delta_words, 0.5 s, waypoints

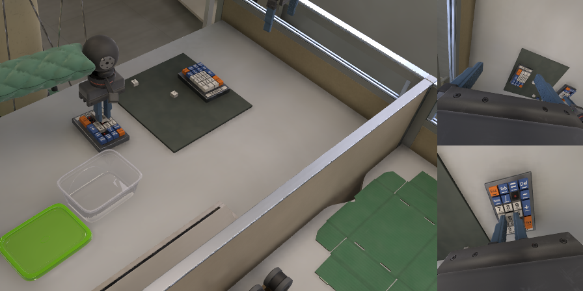R -178 1029 1068, 0 100 0, -75 0 -66, 16. L 279 803 1285, 0 100 0, -61 0 -79, 110. Camera 1088, 10 72 69, 99 -13 0

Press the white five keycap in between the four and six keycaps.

R down 12 cw 1 close 3 L right 0
